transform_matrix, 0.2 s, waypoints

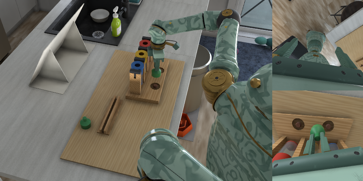R 75 -651 1033, 0 1 -100, 33 94 1, 16. L 435 49 1297, 0 0 -100, 0 -100 0, 110. Base. Camera 599 312 1983, -28 -64 -71, -92 40 0
right matrix: -0.945 0.328 0.000 0.075 0.328 0.944 0.013 -0.651 0.004 0.013 -1.000 1.033; gripper: 0.016
left matrix: 1.000 0.001 0.000 0.435 0.001 -1.000 0.000 0.049 0.000 0.000 -1.000 1.297; gripper: 0.110
base: 0.000 0.000 0.000

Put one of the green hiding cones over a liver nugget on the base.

right matrix: -0.912 0.410 -0.002 0.042 0.410 0.912 0.006 -0.689 0.004 0.005 -1.000 1.030; gripper: 0.000
